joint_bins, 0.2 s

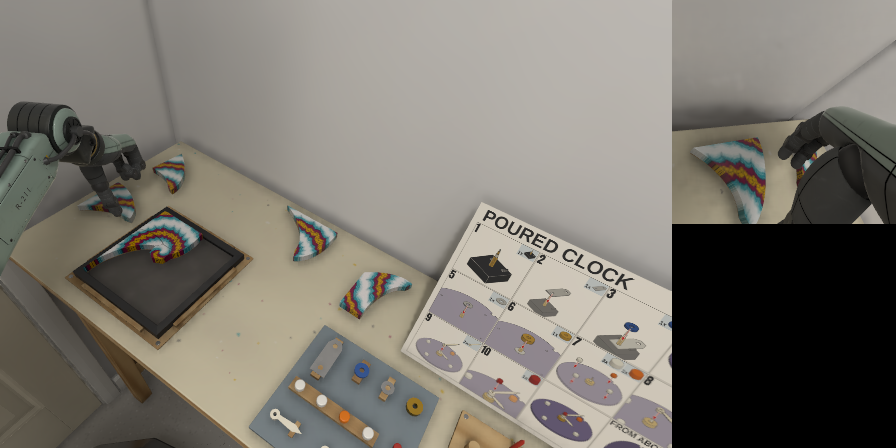R joints -19 -2 101 -3 -61 -8, 542 162 68, 6 -12 -99, 90 43 0, 85, tips 19 4 149, 31 108 150, 8 108 150, -13 49 80. Torso joints 836. Base. Camera 101 -402 666, 67 16 -73, 35 -93 12

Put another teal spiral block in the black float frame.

116 137 116 113 130 147 190 128 128 128 128 128 128 128 128 128 128 128 128 128 128 128 128
